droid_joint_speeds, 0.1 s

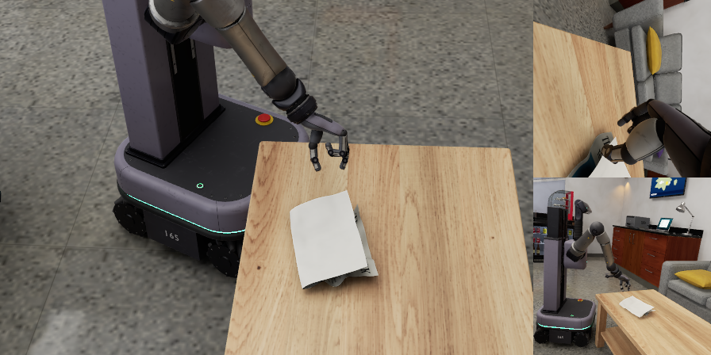R joints 147 27 3 134 13 33 -82, 457 -195 517, 28 -40 -87, 81 59 -1, 24, tips 13 13 105, 12 62 106, 6 36 62, -8 34 55. Torso joints 367. Camera 1108 -1379 1699, -42 61 -67, 85 53 -5

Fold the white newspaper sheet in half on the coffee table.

[-0.04, 0.18, -0.18, 0.14, -0.33, 0.30, -0.05, 0.74, 0.000, 0.000, 0.000, 0.005, -0.042, -0.005, 0.000, 0.000, 0.000, 0.000, 0.000, 0.000, 0.000]
